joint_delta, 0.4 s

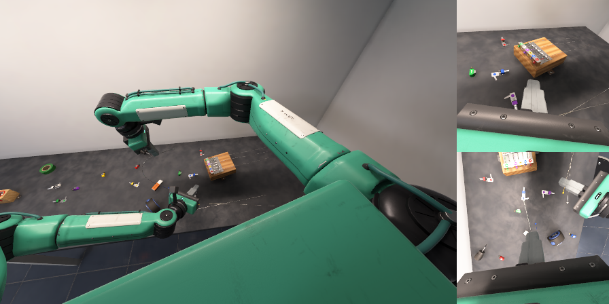R joints 85 -1 -88 77 82 -100 -13, 571 98 295, 0 -17 -99, -100 0 0, 0. L joints 63 33 -119 118 154 53 98, 460 -6 114, 65 -60 -47, -68 -73 0, 0. Torso joints 815. Base. Head -22 51. Camera 127 -26 760, 57 -24 -78, -38 -93 0

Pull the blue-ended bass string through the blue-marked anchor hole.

R500501500501500501500500 B500500500
